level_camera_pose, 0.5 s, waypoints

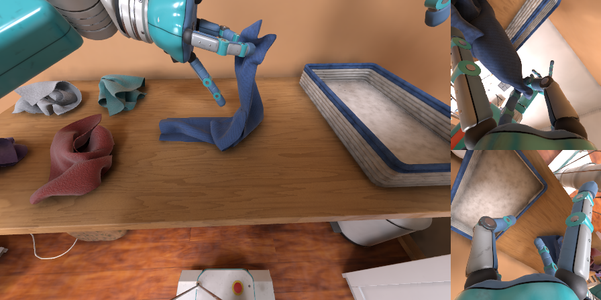R 250 27 214, 0 100 1, -100 0 -1, 47, tips 0 -30 123, 92 0 112, 0 30 123, -96 0 109. L 29 72 267, 97 24 -2, 2 1 100, 1, tips 0 4 121, 98 0 107, 0 -11 124, -98 0 107. Base. Head 0 48. Camera 234, 0 74 67, 100 0 0
R563507304500600501400500499047t500500500i500500500m500500500r500500500 L507518317597524498502501600001t500500500i500500500m500500500r500500500 B500500500 E500500

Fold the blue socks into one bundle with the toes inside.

Ri504500496 L499521317599515500499501600000t500494496i502500498m500513493r499500499
